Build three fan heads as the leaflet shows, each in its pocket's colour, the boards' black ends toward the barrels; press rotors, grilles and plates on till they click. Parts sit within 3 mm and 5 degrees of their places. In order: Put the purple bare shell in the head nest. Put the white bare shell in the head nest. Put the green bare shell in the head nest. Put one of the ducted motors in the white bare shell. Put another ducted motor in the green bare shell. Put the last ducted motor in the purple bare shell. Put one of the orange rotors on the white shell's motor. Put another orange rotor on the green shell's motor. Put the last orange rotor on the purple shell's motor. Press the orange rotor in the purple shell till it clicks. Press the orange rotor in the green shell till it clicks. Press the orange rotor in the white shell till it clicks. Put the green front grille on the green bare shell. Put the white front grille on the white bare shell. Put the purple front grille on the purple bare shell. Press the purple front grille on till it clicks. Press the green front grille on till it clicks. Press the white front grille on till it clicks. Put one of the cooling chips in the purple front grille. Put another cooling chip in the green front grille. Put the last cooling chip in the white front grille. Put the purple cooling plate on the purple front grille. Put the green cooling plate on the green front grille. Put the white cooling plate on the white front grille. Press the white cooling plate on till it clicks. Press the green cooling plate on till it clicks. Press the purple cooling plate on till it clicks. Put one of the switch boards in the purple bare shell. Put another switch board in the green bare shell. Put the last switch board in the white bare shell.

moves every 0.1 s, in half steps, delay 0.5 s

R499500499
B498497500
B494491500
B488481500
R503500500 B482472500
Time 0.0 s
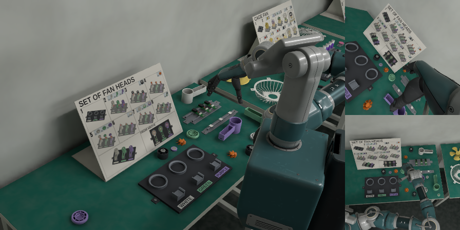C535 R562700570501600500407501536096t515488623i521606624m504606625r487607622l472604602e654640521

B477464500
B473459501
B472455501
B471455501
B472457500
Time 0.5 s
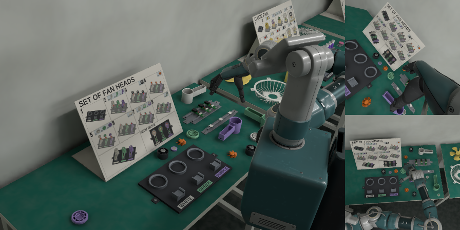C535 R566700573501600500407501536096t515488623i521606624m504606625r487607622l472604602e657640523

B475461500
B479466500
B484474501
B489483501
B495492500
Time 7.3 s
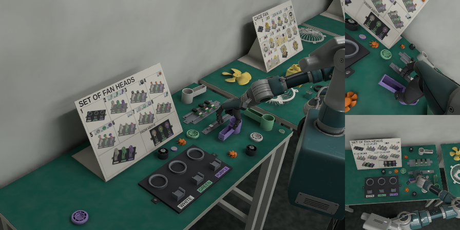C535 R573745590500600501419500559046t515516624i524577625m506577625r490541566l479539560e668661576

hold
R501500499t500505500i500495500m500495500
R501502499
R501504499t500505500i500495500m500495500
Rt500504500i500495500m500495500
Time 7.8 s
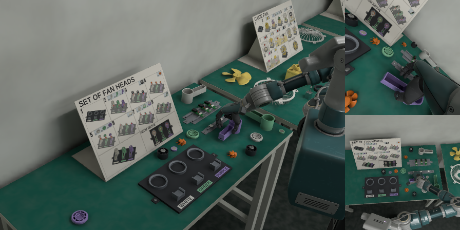C535 R573751590500600501419500559046t515516624i524577625m506577625r490541566l479539560e666662577

Rt500504500i500495500m500495500
Rt500504500i500495500m500495500
Rt500504500i500495500m500495500
Rt500505500i500495500m500495500
Rt500502500i500495500m500495500
Rt500499500i499500500m500495500
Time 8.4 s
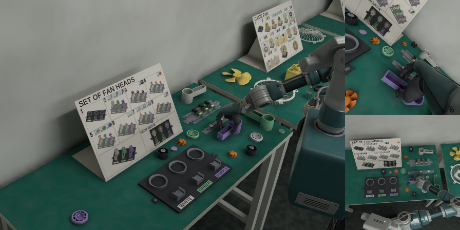C535 R574751590500600501419500559035t515521624i524572625m506572625r490541566l479539560e666662577

Rt500505499i499498499m500498499l500500499
Rt501514497i499495499m500497498r500500498l500500498
Rt502521495i499491498m499494497r500500497l501500497
R501496499t502520494i499490497m499492496r500500497
R500490497t502520494i499489496m499490496r500500497l501501497
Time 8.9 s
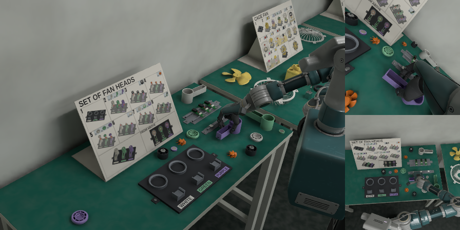C535 R574751590500600501419500559023t515525625i524565626m506563626r490541566l479539560e666662577

R501484496501498499500t502519494m500490496r500500497
R497476492501494499500r500500497l500500498
R494470486500490500500i498490497r500500497l500500498
R487468476500480500500
R483472466500472500500r500501497l500501498
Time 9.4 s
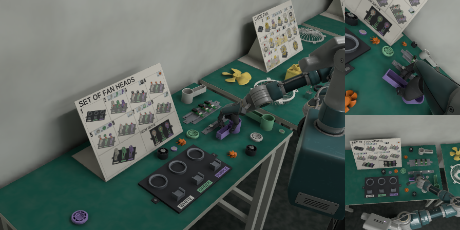C535 R574751590500600501419500559020t515528624i524564626m506563625r490541564l479539557e666662577

R478474455500462500500
R473476448500456500500
R468478442500450500500t503519494r499501498l500501498
R465480436500444500500
R462480431500440500500
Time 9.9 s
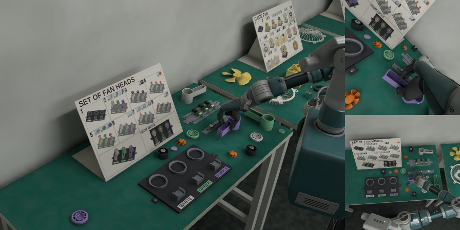C535 R572745588500600501415500552019t515529624i524563625m507562625r490540559l479540554e668660576

R462482428500438500500
R462484428499436499500
R462486428499436499500
R461490426500436500500
R462494428500436500500
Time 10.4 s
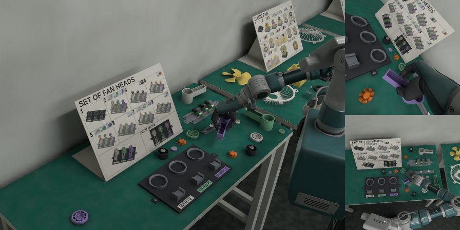C535 R566740576500600501402500520019t515529624i523563625m507562625r490542556l478541551e665660577

R465500433500440500500
R468508439500448500500
R476522450500460500500e443532511
R485532465500472500500
R493530482500484500500
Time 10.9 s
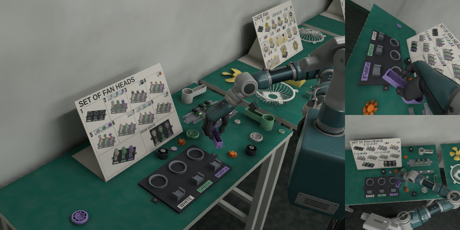C535 R555736557501600501408501460019t515529624i523563625m507562625r490542556l478541551e654668583

R499526490
hold
R500504497
hold
hold
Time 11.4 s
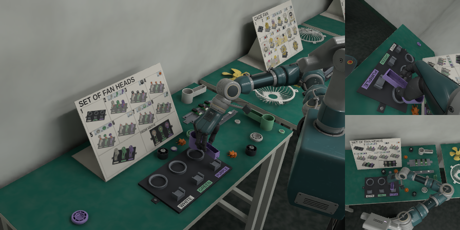C535 R547739544501600501433501426019t515529624i523563625m507562625r490542556l478541551e638679587

R504498499499498501500
R507498499497494500500
R511500500497490497500
R511502500496488496500
R513506501494490497500
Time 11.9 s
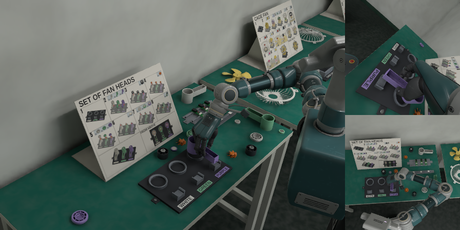C535 R547743543501600501435501424019t515529624i523563625m507562625r490542556l478541551e636680587

R511512500494492497500
R507518499497494497500
R503522497
R500518497
R501512499
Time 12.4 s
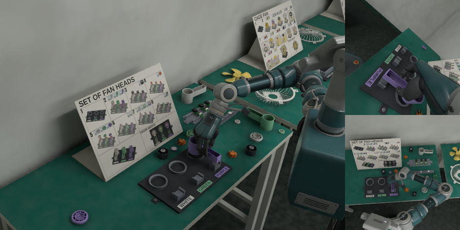C535 R549743543502600498440500420019t515529624i523563625m507562625r490542556l478541551e637680587

R501506499
hold
hold
hold
Rt501510498i499494499m500495499
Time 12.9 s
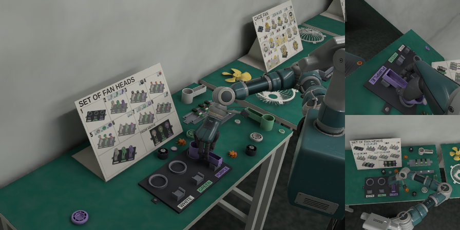C535 R550748543504600496443499418019t515529624i523563625m507562625r490542556l478541551e636682587

Rt499500500i500499500m500499500
Rt500499500i500501500m500501500
Rt500499500i500502500m500502500
Rt500499499i500502499m500502499
Rt500498499i500502499m500503499
Rt500492500i500508500m500509500r500500503l500499503
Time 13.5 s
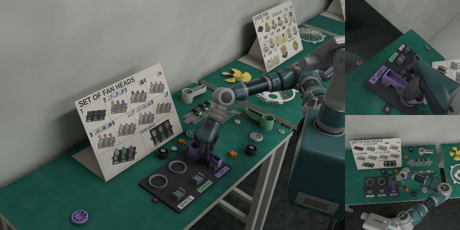C535 R550749543504600496443499418019t515528624i523564626m507562625r490542556l478541551e636682587

Rt500490500i500511500m500512500r500499503
Rt500493500r500498507l501498506
Ri500504500r500499505l500499503
Rr500500504l500500503
Rr500500502l500500502
R500494497r500500502
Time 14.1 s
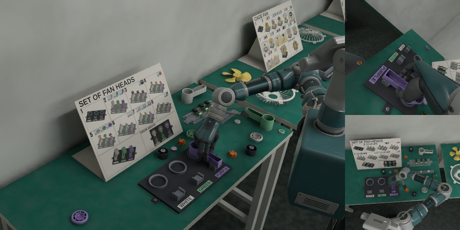C535 R550749543504600496443499418030t515523624i524569625m507568625r490542557l478541551e636682587

R500486497r500500502l501500502
R501474499
R501462499l501500501
R501454510500506500500
R500452531500516500500
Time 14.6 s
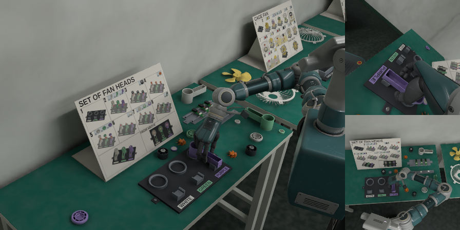C535 R550749543504600496443499418046t515516624i524577625m507577625r490540564l478540557e636682587

R498458558501526499500
R495468578501534499500
R493478592500540500500
R494486599500544500500
R494488602503544500500
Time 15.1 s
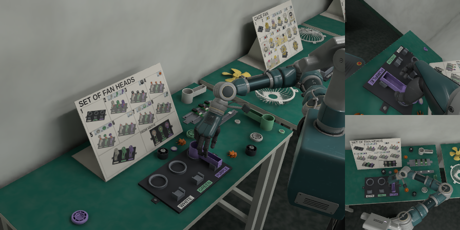C535 R550743544504600496442499418046t515516624i524577625m507577625r490540566l479539559e637680587

R494490602503546500500
R494492602503546500500
R494494602501546499500
R494496602501544499500
R492498603503544500500
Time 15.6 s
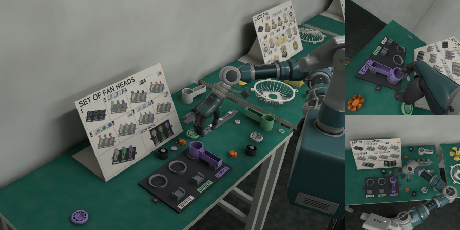C535 R549734562503600496422500437046t515516624i524577625m507577625r490540566l479539559e645674586

R492498600503544500500
R492498600503546500500
R494498602503546500500
R494498602504546499500
R494500602504544499500
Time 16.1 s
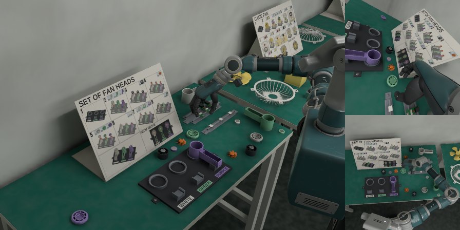C535 R547733589502600495404501473046t515516624i524577625m507577625r490540566l479539559e648672585

R492502600504544501500
R492504600504546501500e459512507
R492504600503546500500
R492504598503544500500
R495512589504540499500
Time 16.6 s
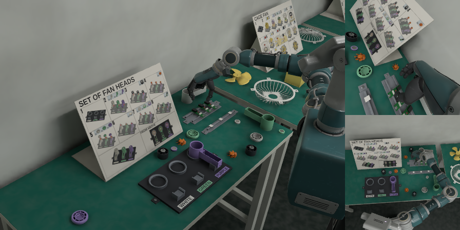C535 R546733617501600496401502513046t515516624i524577625m507577625r490540566l479539559e644675586

R495516575504534499500
R495518558503528500500
R497520540503520500500
R498520521
R500514506503504500500
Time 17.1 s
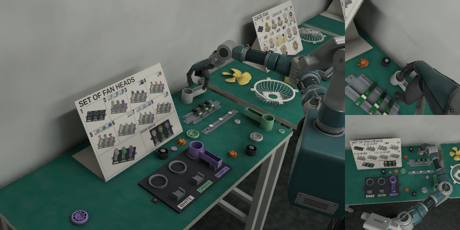C535 R544734646500600498416501554046t515516624i524577625m507577625r490540566l479539559e632679588

R501506499
hold
hold
hold
hold
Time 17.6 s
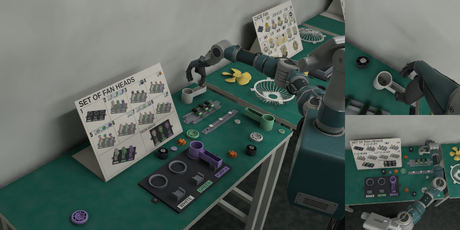C535 R543738660500600499429500571046t515516624i524577625m507577625r490540566l479539559e621682588

hold
R501496496
hold
R501496496
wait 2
R504500496501502499500
R506504497501504499500
R506514497500504500500
R503524497500504500500
R501530496
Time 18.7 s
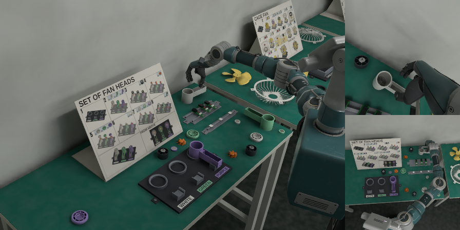C535 R543740661500600500430500571046t515516624i524577625m507577625r490540566l479539559e621683588

R501530496
R501526496
R500520497
R501514496
R503510497
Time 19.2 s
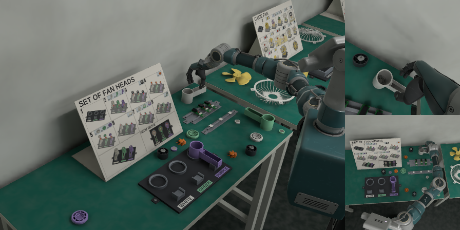C535 R543743661501600501432500573046t515516624i524577625m507577625r490540566l479539559e621684587

hold
hold
hold
R500500494t500505500i500495500m500496500
R500502494
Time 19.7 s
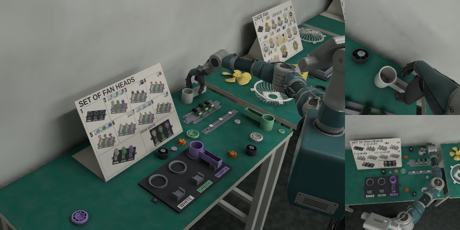C535 R543750661501600501432500573046t515516624i524577625m507577625r490540566l479539559e619686587

R500502494i500495500m500496500
Rt500504500i500495500m500496500
Ri500495500m500496500
Rt500503500i500495500m500496500
Rt500504500i500495500m500496500
Ri500495500m500496500
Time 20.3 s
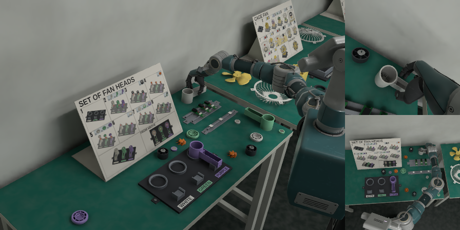C535 R543751661501600501432500573039t515519624i524573625m507574625r490540566l479539559e619687587

Rt500504500i500495500m500496500
Rt500504500i500497500m500496500
Rt500499500i500500499m500496500
Rt500502500i500498500m499500500
Rt501509498i499495499m499498499r500500499l500500499
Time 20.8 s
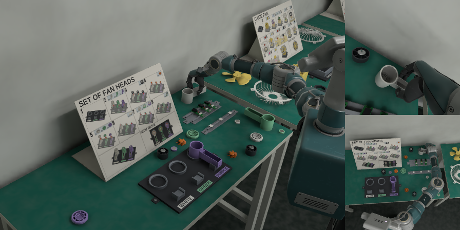C535 R543751661501600501432500573029t515523624i524567625m507569625r490540566l479539559e619687587

R501496496t502517496i499492498m500495498r500500497l500500497
R501490496t502520495i498490497m500492497
R501480496t502518495r500500497l501500497
R501468496t502518495i498488497m499491497r500500497
R501458496l501501498
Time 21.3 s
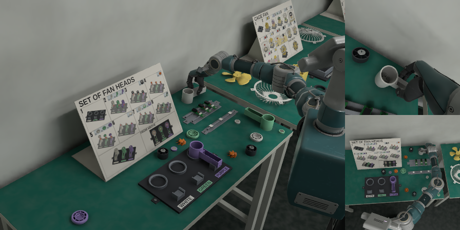C535 R543751661501600501432500573024t515525625i524563625m506564625r490540566l479539559e619687587

R501448496i499488496r500500497l500500498
R503444497
R501452496i498489496m500493497r500501497l500500498
R501466496
R500480497
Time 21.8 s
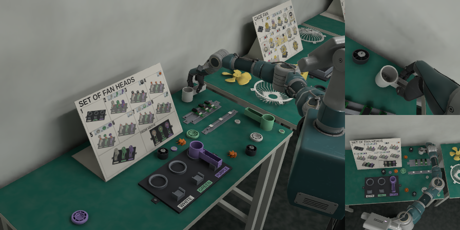C535 R543749661501600501432500573019t515528624i523562626m506563625r490540562l479539556e620686587

Rt501519494r500501498l500501499
R501498496
hold
R503496497r499502499l500501499
R501490496
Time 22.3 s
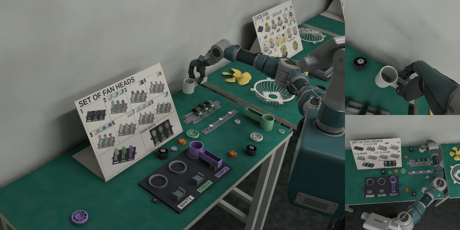C535 R543737661501600501432500573019t515528624i524561626m506562625r490541558l479540553e622682588

R501480496
R501464496
R501452496e494484503
R501438496e494478503
R501426496
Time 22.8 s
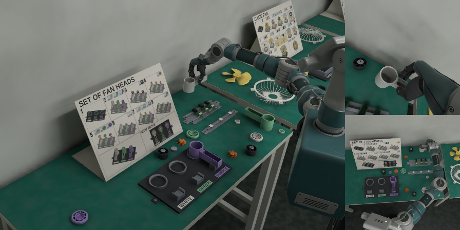C535 R543736661501600501432500574019t514528624i523561626m506563625r490542556l478541551e622682588

R501410496
R501400496
R501390496
R501390496
R500394494500498500500
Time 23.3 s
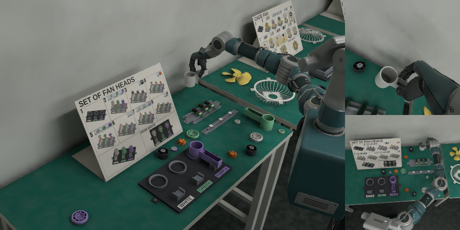C535 R543727661501600501432500574019t514528624i523561626m506563625r489543556l478542551e622678588

R501406496
R501420496
R501436496t503518495
R501454496
R501470496
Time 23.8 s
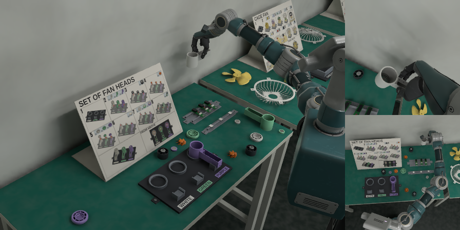C535 R543701661500600501433500574019t514528624i523561626m506563625r489543556l478542551e620671588

hold
R501494496
hold
hold
B500501500
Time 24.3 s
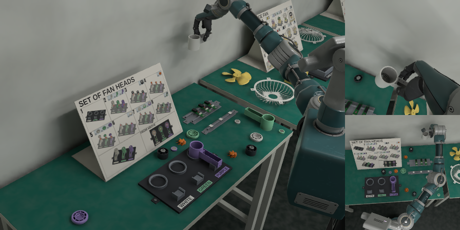C535 R543683661500600501432500573019t514528624i523561626m506563625r489543556l478542551e613664588

B502505500
B505513500
B508522500
B511532500
R500496492 B515541500
B518548499
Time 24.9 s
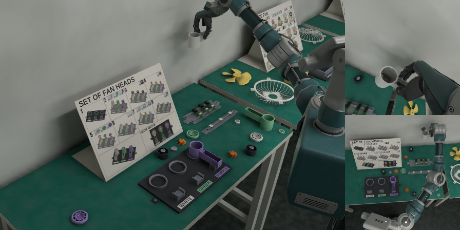C535 R543681661501600501432500573019t514528624i523561626m506563625r489543556l478542551e612663587

B520554499
B521560500
B522564500
B524567499
B525568499
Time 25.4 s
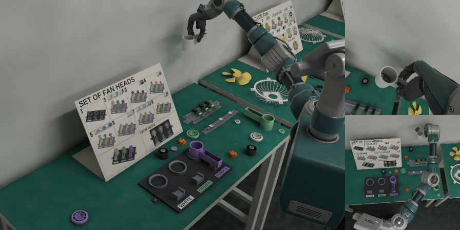C535 R535681651501600501432500573019t514528624i523561626m506563625r489543556l478542551e604663577

B525569499
B524567500
B523565500
B522561500
B520556499
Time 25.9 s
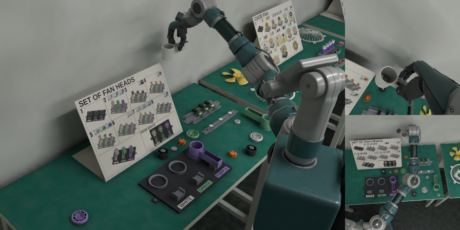C535 R514681626501600501432500574019t514528624i523561626m506563625r489543556l478542551e583663553

B518549499
B515542499
B512534500
B509525500
B506516500
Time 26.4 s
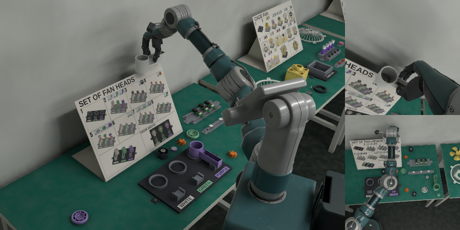C535 R492681601501600501432500574019t514528624i523561626m506563625r489543556l478542551e559663525

hold
hold
hold
hold
hold
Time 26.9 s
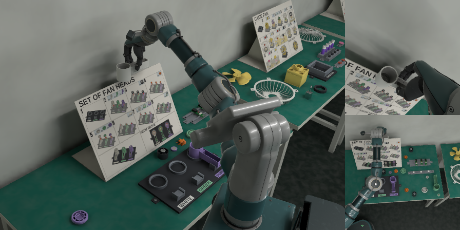C535 R476681582501600501433500574019t514528624i523561626m506563625r489543556l478542551e545663509

hold
hold
hold
hold
R503492494
